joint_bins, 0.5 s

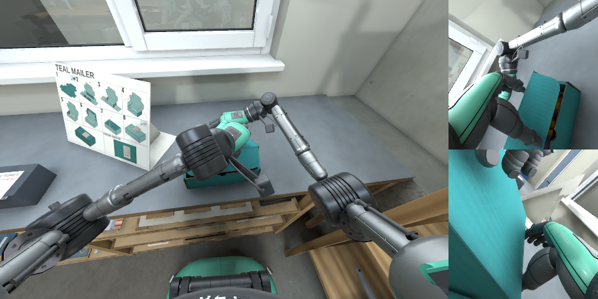R joints 52 12 -25 66 81 -84 -74, 569 -24 826, 1 35 -94, -6 94 35, 80, tips 15 -1 124, 21 94 125, 4 94 125, -12 95 122, -28 94 107. L joints 50 20 -59 131 12 -93 31, 420 -51 928, 32 4 -95, -76 61 -23, 96, tips 15 12 123, 21 -104 125, 4 -106 125, -13 -107 122, -28 -105 102. Torso joints 212. Base. Head -4 40. Camera 154 -5 1256, 64 -5 -76, -6 -100 1

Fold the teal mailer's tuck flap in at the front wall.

128 128 128 127 128 128 127 212 128 128 128 128 128 128 128 128 128 128 128 128 128 128 128 126 135 126 118 127 147 128 255 128 128 128 128 128 128 128 128 128 128 128 128 128 128 128 128 128 128 128 128 128
